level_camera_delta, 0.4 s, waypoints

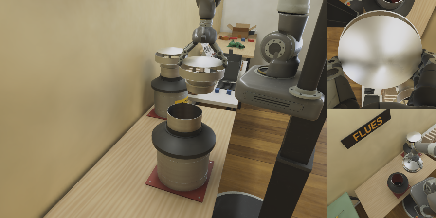R 187 307 1045, -2 100 1, -96 -2 28, 152, tips 0 -113 162, 30 104 170, 0 108 166, -30 104 169. Camera 809, 0 47 88, 100 0 0

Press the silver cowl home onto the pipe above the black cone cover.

R462477411499511500500t500535516i500479509m500483508r500476510
